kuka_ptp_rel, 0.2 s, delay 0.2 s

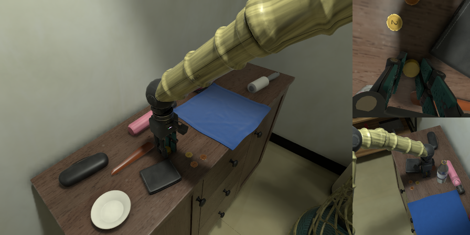R joints 133 18 -57 100 -138 47 11, 490 -780 21, -1 0 -100, 99 -10 -1, 29. Torso joints 493. Camera 821 -407 587, -55 -53 -65, -67 74 -3

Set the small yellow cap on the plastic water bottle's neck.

PTP_REL {A1 1.43, A2 -0.85, A3 -0.75, A4 0.23, A5 -1.22, A6 0.57, A7 -2.42}
GRIP(18.5)
